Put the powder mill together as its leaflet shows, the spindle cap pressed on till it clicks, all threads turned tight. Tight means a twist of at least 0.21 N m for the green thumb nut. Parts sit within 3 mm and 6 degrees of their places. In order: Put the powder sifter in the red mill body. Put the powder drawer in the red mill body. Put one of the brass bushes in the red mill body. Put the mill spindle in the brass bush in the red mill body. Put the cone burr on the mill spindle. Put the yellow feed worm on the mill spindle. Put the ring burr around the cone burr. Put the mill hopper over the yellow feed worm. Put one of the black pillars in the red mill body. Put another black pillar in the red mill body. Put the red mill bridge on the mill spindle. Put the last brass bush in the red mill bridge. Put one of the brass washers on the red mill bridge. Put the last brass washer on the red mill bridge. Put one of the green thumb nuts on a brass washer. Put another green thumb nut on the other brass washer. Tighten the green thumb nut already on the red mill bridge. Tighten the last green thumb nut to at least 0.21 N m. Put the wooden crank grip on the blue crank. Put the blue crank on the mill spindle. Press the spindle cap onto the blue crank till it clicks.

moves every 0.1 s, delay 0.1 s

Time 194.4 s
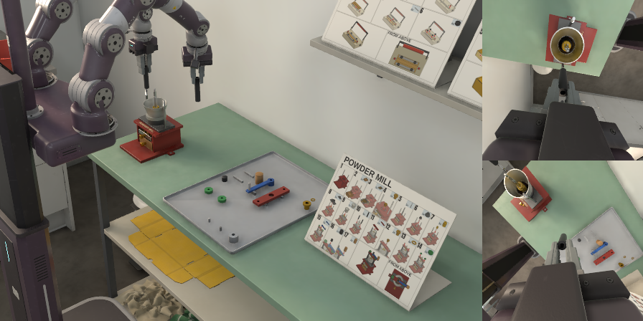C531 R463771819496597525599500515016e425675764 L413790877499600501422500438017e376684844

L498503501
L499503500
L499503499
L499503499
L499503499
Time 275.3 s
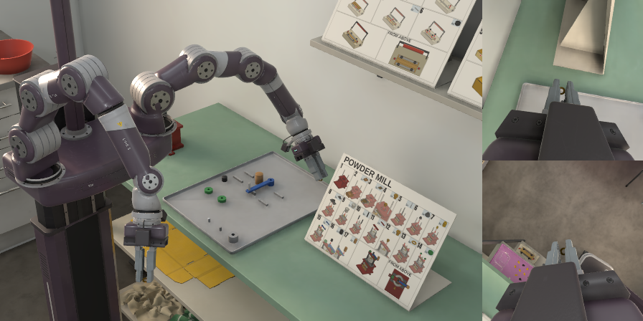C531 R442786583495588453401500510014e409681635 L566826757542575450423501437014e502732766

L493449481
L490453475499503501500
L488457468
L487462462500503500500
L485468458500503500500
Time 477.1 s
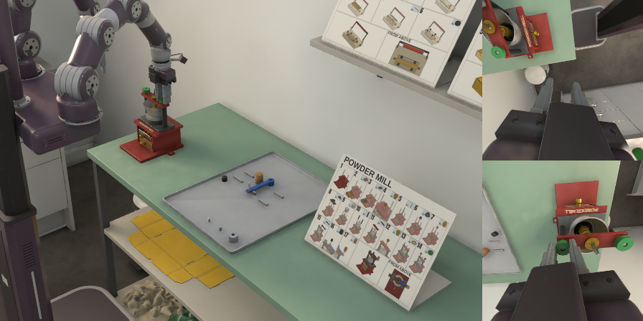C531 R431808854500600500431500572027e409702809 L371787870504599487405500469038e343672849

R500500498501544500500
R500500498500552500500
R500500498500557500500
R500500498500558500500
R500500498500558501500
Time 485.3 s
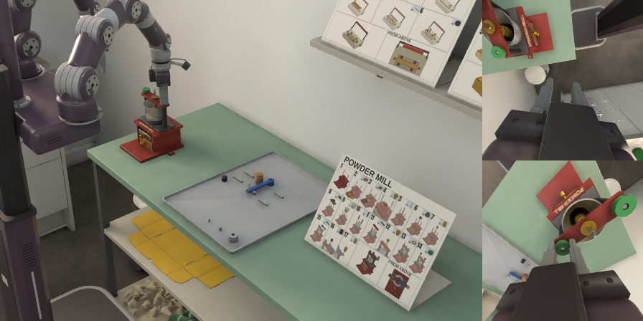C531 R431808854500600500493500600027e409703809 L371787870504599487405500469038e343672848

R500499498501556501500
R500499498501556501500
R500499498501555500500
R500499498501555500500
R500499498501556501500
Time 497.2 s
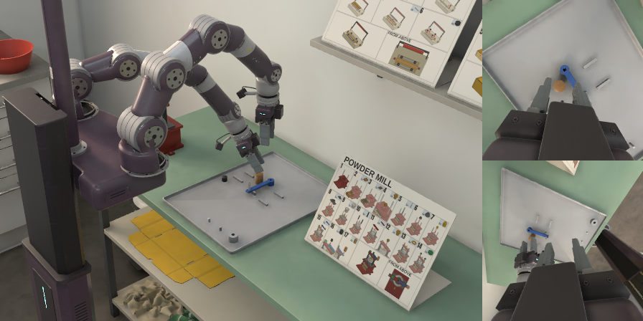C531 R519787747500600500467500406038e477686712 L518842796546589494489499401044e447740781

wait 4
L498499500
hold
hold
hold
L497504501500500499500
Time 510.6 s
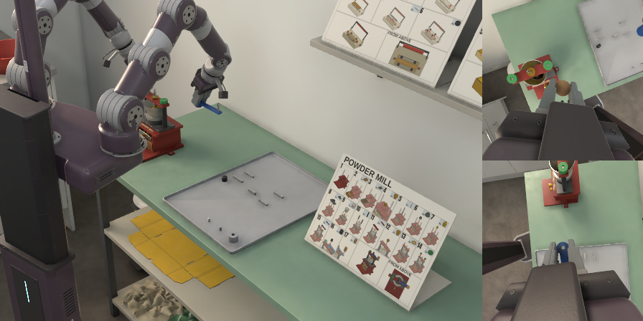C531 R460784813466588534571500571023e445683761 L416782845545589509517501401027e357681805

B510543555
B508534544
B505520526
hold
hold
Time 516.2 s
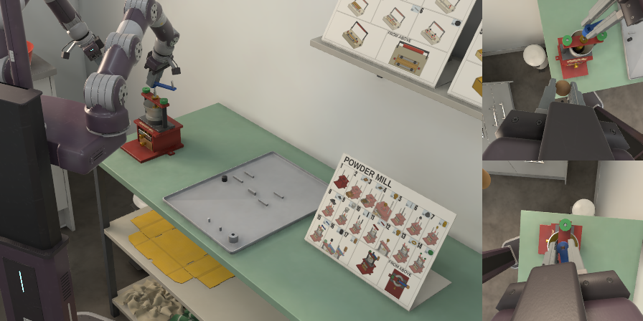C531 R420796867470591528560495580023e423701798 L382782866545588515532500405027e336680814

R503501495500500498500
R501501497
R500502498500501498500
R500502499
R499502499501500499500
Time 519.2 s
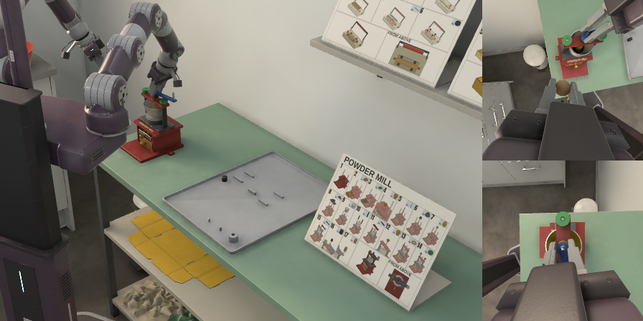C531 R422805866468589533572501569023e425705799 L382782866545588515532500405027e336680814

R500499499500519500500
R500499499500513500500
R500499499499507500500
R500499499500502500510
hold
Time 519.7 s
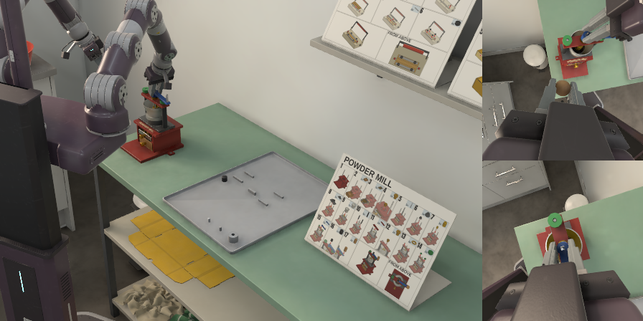C531 R422805866475589539585501552033e423702798 L382782866545588515532500405027e336680814

R500499498500500500500
hold
R499498499
R499492499
R501484497500500499500
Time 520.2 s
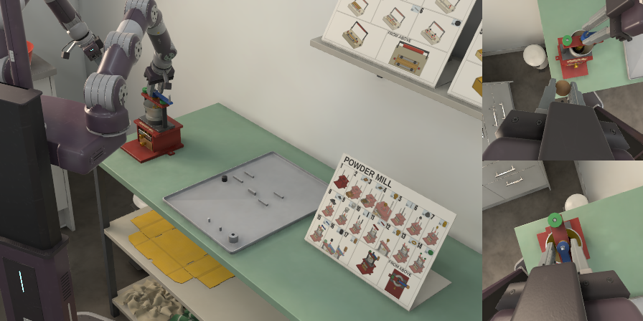C531 R422804866475589539585501552033e423701798 L382782866545588515532500405027e336680814

R505476485496502497500
R509472472492504495500
R514471459488505493500
R516475452485506492500
R516479454485506492500
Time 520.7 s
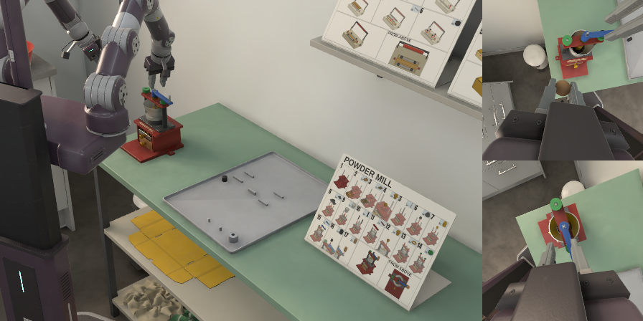C531 R426792853485595529588500547033e421690791 L382782866545588515532500405027e336680814

R514483461487505493500
R511487472490504495500
R507492482493503497500
R503496490
hold
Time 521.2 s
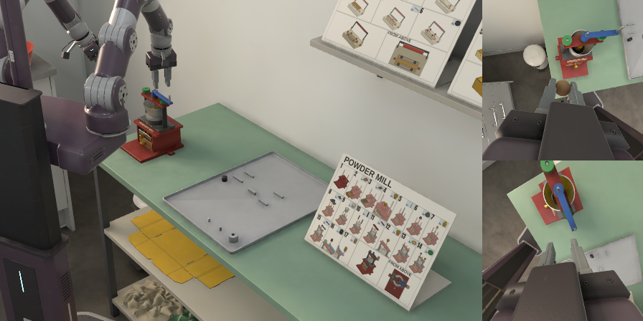C531 R431785838495599513592500540033e420680783 L382782866545588515532500405027e336680814

hold
hold
R504504496500500500503
R509510492
R517519487501500501500
R524527483502500501500
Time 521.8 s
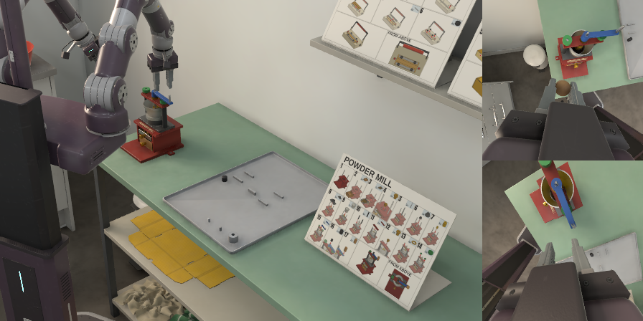C531 R434788836494599512591500540036e423681783 L382782866545588515532500405027e336680814

R529532480
R531534478502500500500
R531536477502500500500
R532537477502500500500
R532537477502500500500
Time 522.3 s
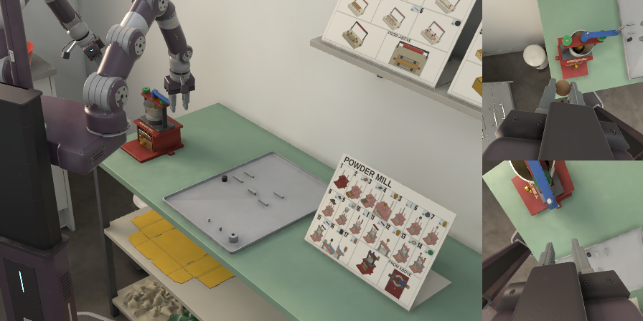C531 R449806826492599515591501541036e437691785 L382782866545588515532500405027e336680814

R532536477503500500500
R532536477
R532536478502500500500
R532536478502500500500
R532536477502500500500
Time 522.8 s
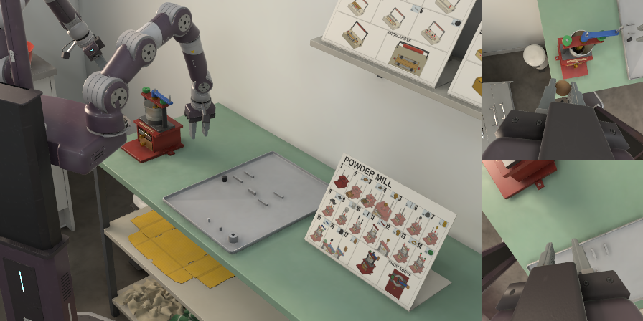C531 R466826814491598519591501541036e454708781 L382782866545588515532500405027e336680814

R531536478502500500500
R530535479502501500500
R527530481502501500500
R522525484502500500500e521526489 Le501502501
R516517489
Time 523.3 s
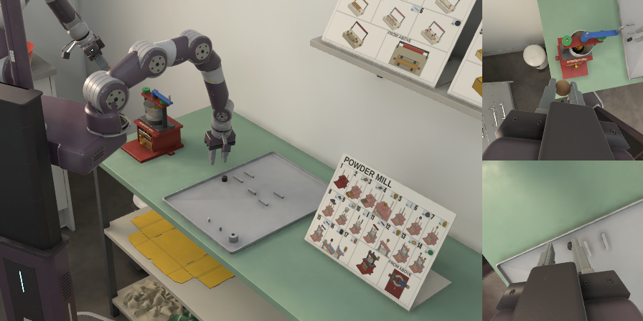C531 R481843804489597522591501541036e465723775 L382782866545588515532500405027e336680814

R509510493
R504504497
R501500499
R500499500
hold
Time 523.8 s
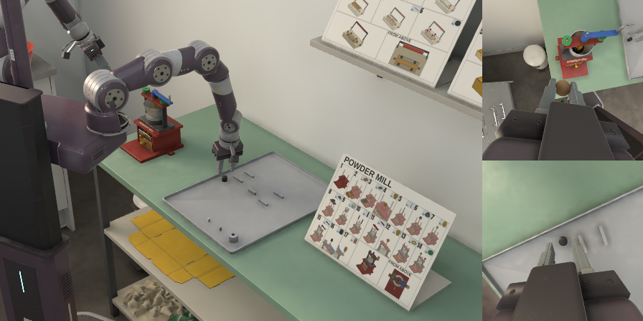C531 R486848801489597523591501541036e469729772 L382782866545588515532500405027e336681814

hold
hold
hold
R498498500
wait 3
R498503500
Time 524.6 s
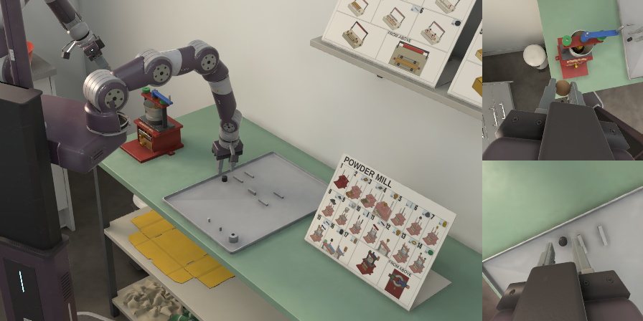C531 R486848801489597523591500541036e469728773 L382782866545588515532500405027e336681814

R497509501501501500500
R497515501
R497518501
R498515500
R499509499
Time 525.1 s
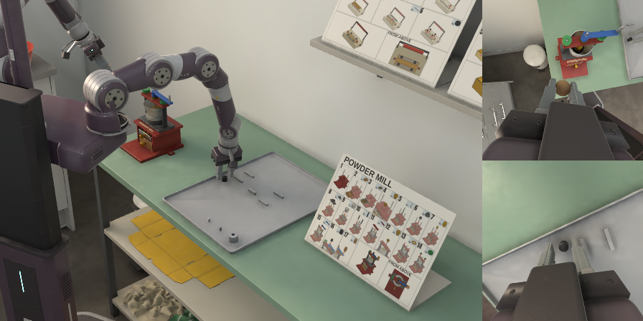C531 R485855802489597524592500540036e469734773 L382782866545588515532500405027e336681814

R499504499
hold
hold
hold
R499499500500501500464
hold
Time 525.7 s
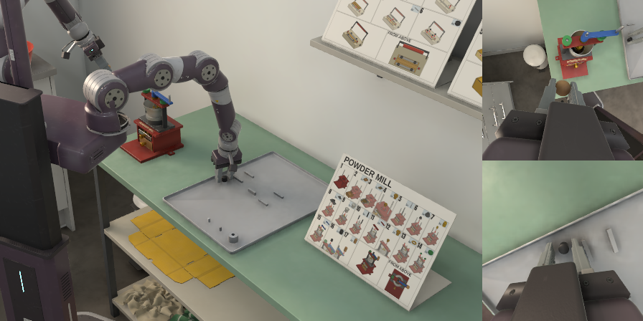C531 R485857802489597524592500540036e469737773 L382782866545588515532500405027e336681814

R499498499
hold
R499498499
R499493499
R498485500
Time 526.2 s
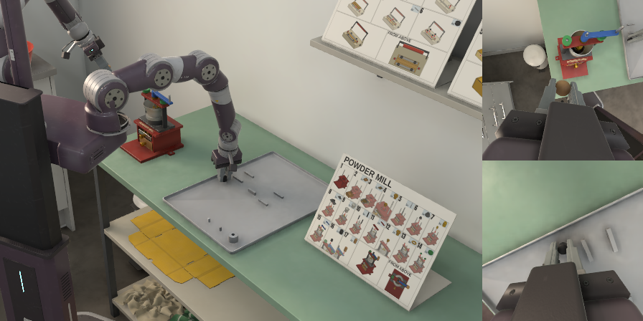C531 R485857802490597524592500539019e469737773 L382782866545588515532500405027e336681814

R493474503500502500500
R487465508500505500500
R478462513500508500500
R471461518500511500500
R468462520500512501500
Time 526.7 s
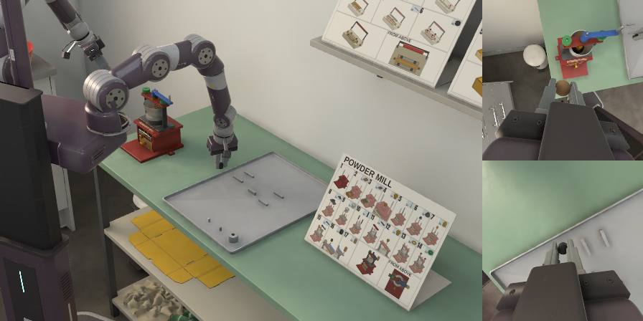C531 R479841806493597525595499531019e462718777 L382782866544588515532500405027e336681814

R467461521500512501500
R467462520500512501500
R468463520500513501500
R468463520500513501500
R468463520500512501500
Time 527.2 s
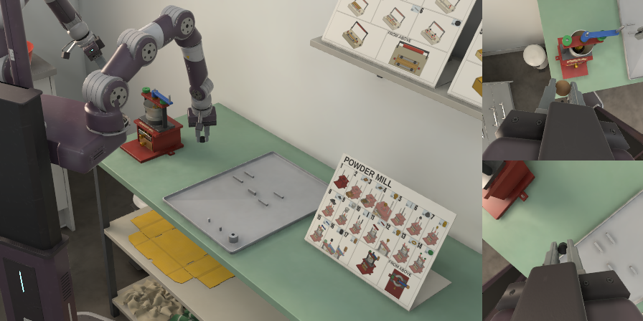C531 R465823817498597526600499510019e449702783 L382782866545588515532500405027e336681814

R468463520501512501500
R468463520501513500500
R469464519500512500500
R470465519500512501500
R471465519500512501500
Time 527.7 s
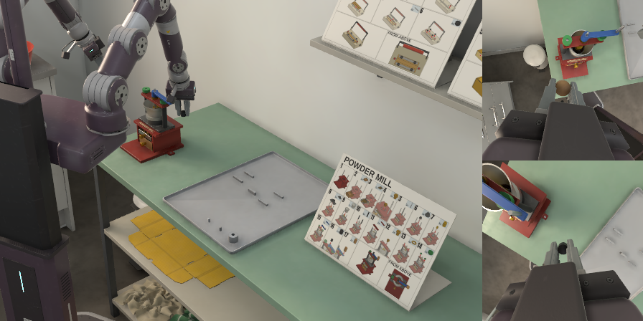C531 R449804827504596526599499487019e432686785 L382782866545588515532500405027e336681814

R471464519500512501500
R473466517500511500500
R477471514500509500500
R484479511500507501500
R490487506500505501500
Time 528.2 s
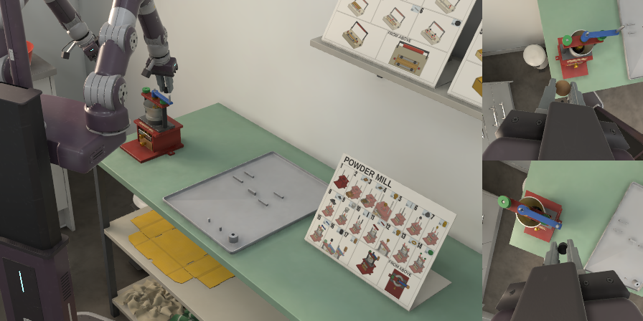C531 R435786837509597525594499467019e418676781 L382782866545588515532500405027e336681814

R495493503
hold
hold
hold
hold
hold
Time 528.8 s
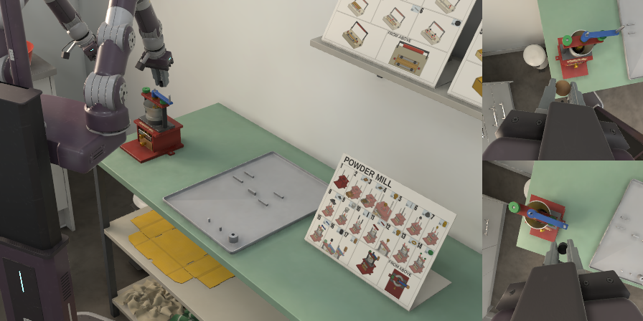C531 R432783839510597524593500463019e415675780 L382782866545588515532500405027e336681814

hold
R500500498
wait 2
R500499499
hold
R498501503
R496503509
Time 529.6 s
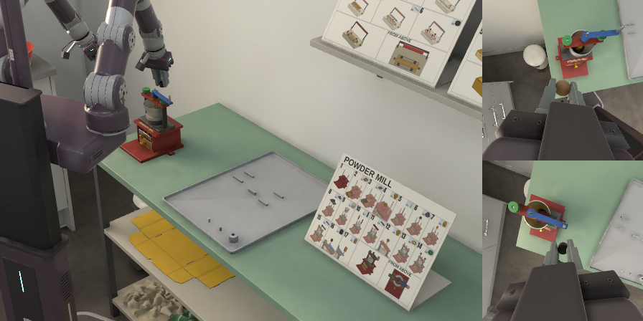C531 R432783839509597524593500463019e416675780 L382782866545588515532500405027e336681814

R493508520
R489512530
R486515538
R485516541
R486515537502500500500
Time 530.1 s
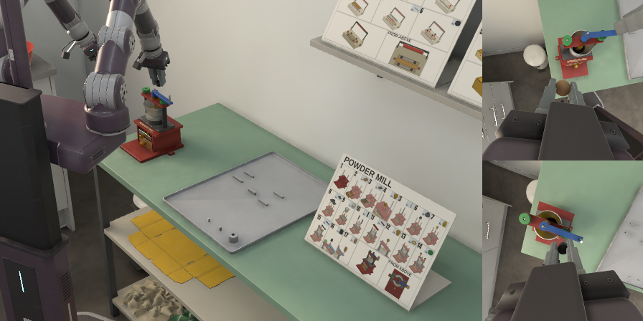C531 R427791856510597523593500463019e413687792 L382782866545588515532500405027e336681814

R488512531
R492508522
R495505513
R497502506
hold
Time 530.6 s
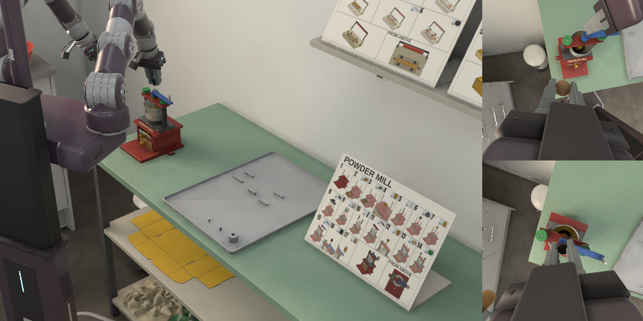C531 R423795867510597524593500463019e411696798 L382782866545588515532500405027e336680813

hold
hold
R500499499
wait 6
R500500498
R500501497
R500502497
R499503497
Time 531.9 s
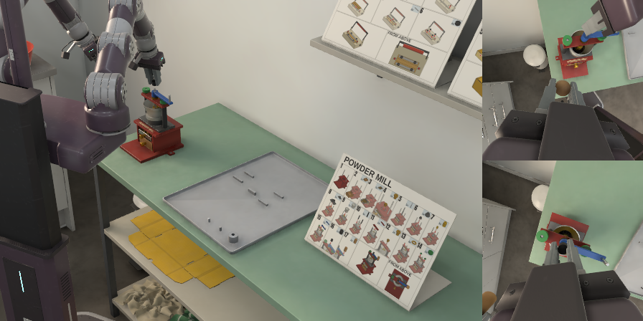C531 R423796867510596525593500463019e411697799 L382782866545588515532500405027e336680814

R499503496
R499503496
R500503497
R500504498
R500505499
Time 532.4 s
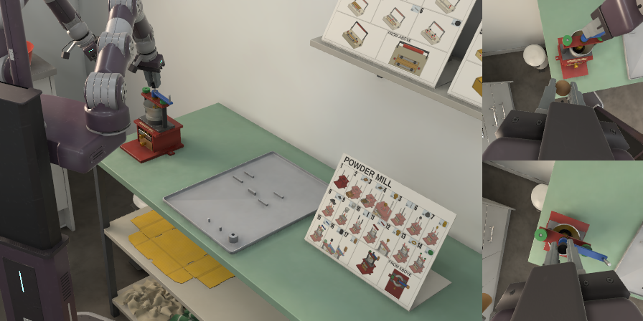C531 R422798866510596525593500463019e411698799 L382782866545588515532500405027e336680814

R500505499
R500505498
R500505498
R500504498
R500504499
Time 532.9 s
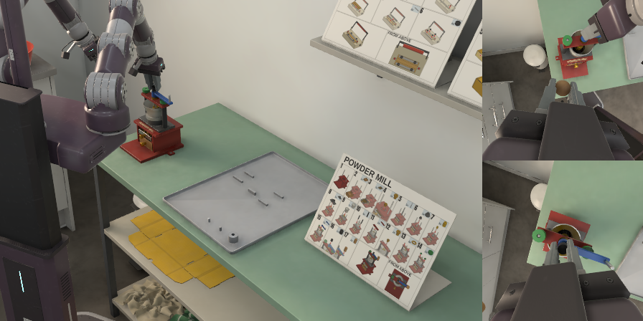C531 R422801866510596525593500463019e411699800 L382782866545588515532500405027e336680814

R500505498
R500507498
R500507498
R500507498499500500500
hold
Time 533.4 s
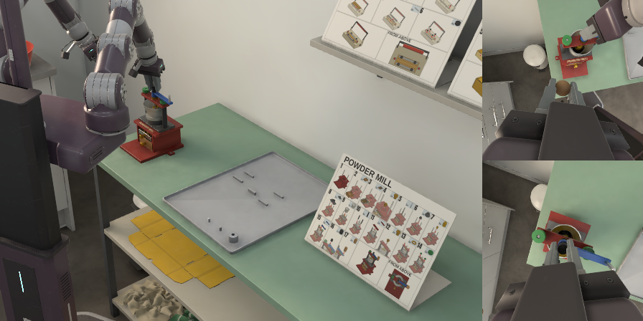C531 R422801866510596525593500463019e411700800 L382782866545588515532500405027e336681814

R500500499500500500500
hold
hold
hold
R500500498500500500500
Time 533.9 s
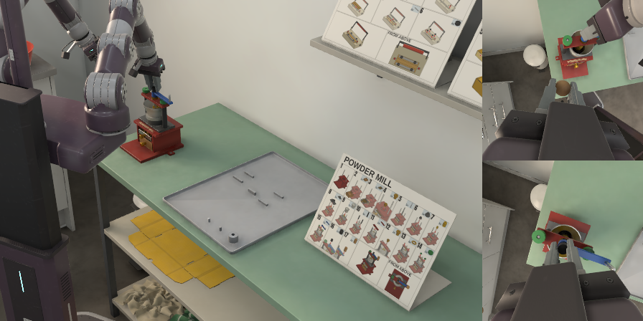C531 R422801866510596525593500463019e410700800 L382782866545588515532500405027e336681814

hold
hold
R500499498499500500500
R499498497
R499497498
R500496498
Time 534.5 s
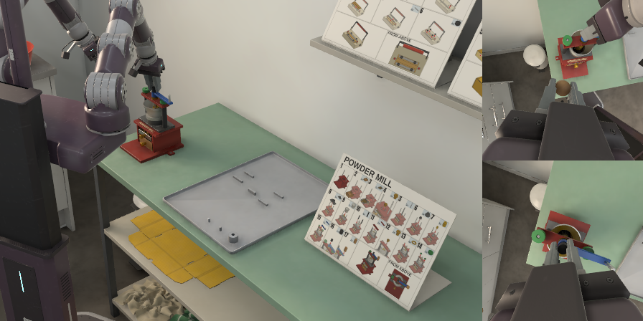C531 R422801866510596524593499463019e410700800 L382782866545588515532500405027e336681814

hold
hold
hold
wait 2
R500499499
hold
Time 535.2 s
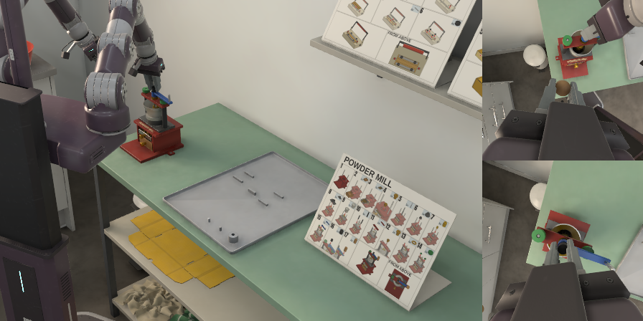C531 R422801866510597524593499463019e410699800 L382782866545588515532500405027e336680813

R500500498
hold
hold
R500499498500500500510
R500499499500500500509
hold
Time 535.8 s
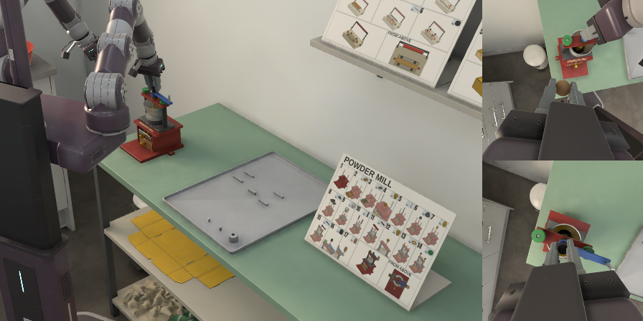C531 R422801866510596524593499463024e410700800 L382782866545588515532500405027e336680814

hold
R500498498
R500491498
R501484496
R510481484
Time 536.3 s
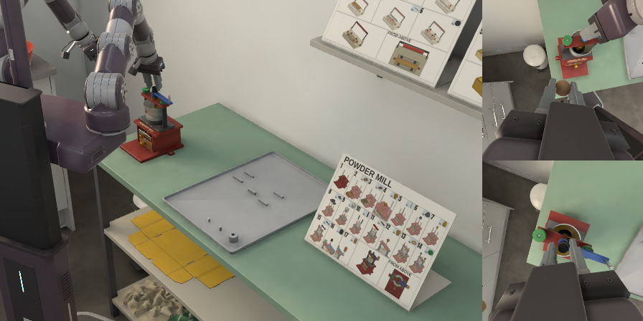C531 R422798866510596524593499463028e410697799 L382782866545588515532500405027e336680814

R520481471499500501500
R527486460498500501500
R529491457497500501500
R519495471e510490491 Le499505498
R508498488e504497497 Le498509494
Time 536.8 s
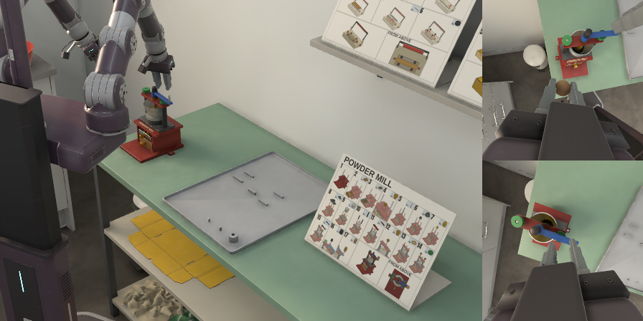C531 R433792850509597522593500463028e416686791 L382782866545588515532500405027e336681814

R501500497e500501501 Le497511491
Re499501501 Le496512491
Re499501501 Le496513491
R502499495e500501501 L501499498e497513491
R514496479499500500500 L507500496501498500500e501509493
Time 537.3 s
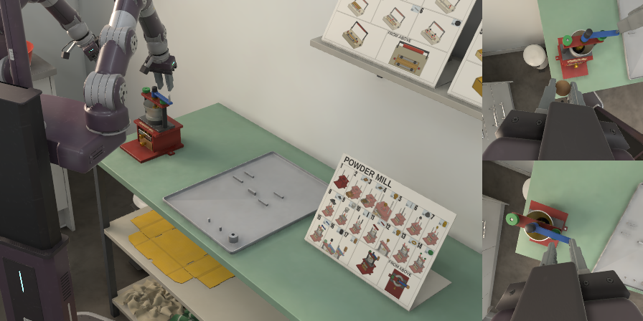C531 R434792848509597521593500463028e417685790 L382782866545588515532500405027e334686809

R526494461498500501500 L516501494501495500500
R533492452497500501500 L529502490501492500500
R535492451497500501500 L540503487501489500500
R535493450497500501500 L548504484501486500500
R533493452497500501500 L550504484501485500500
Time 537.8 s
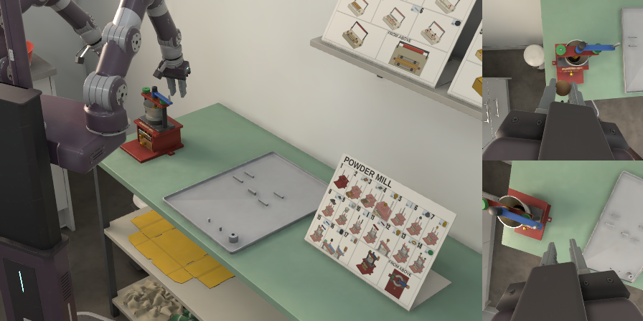C531 R450789825507598518593500463028e427677777 L398784861541588523547501412027e343687806

R529493457497500500500 L546504486501486500500
R524494464497500500500 L539503488501488499500
R521495467 L537502487501490499500
R520495468498500500500e506497491 L540503486501489499500e527514490
R520494468497500500500 L544504485501487500500
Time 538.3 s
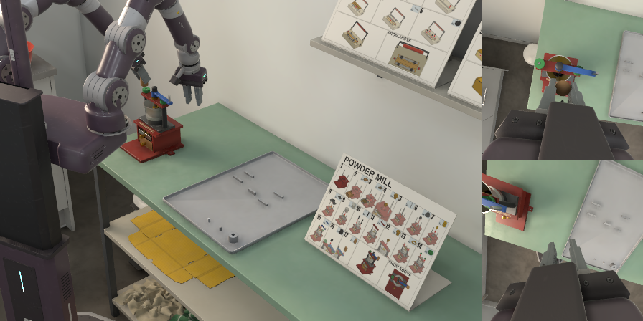C531 R463786806506599514593500463028e434672767 L421787854534588533566502425027e361687804

R517495473 L542503486502487500500
R512497481 L537503487501488500500
R506498490499501500500 L527502491501491499500
L517501495501494499500
L507500497500497499500
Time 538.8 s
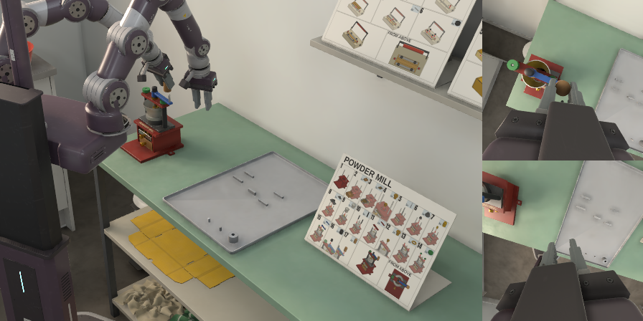C531 R469785798505599513593500463028e437671762 L438788848527587540578504438027e371697799

L501500498
hold
hold
hold
hold
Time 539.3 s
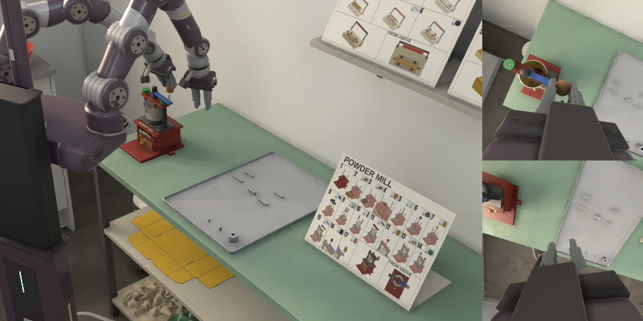C531 R469785798505599512593500463028e437671762 L439788848527587540579504439027e372698799

R498499500 L498499500
L497499500
hold
R498498500
hold
hold
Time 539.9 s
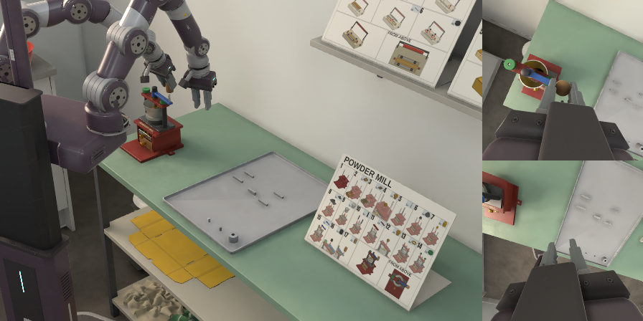C531 R468785798505599512593500463028e436671762 L439788848527587540579503439027e372698799

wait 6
L498500498
L498502497
L498502496
L498502496
L498501496
